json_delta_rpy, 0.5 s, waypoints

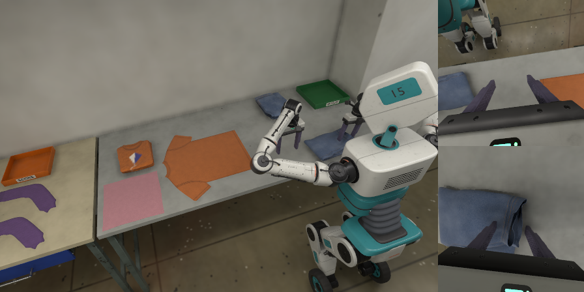R 418 -139 824, -1 18 -98, 2 -98 -18, 80. L 333 302 961, 1 0 -100, -1 100 0, 90. Base. Camera -563 867 1936, 72 -17 -67, -29 -95 -8

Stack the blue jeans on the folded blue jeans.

{"right": {"position": {"x": 0.5, "y": 0.9, "z": -3.7}, "rotation": {"roll": -0.1, "pitch": 0.0, "yaw": 0.0}}, "left": {"position": {"x": 0.1, "y": 0.0, "z": -0.1}}, "base": {"forward": 0.1, "left": 0.0, "turn_left": 0.0}}
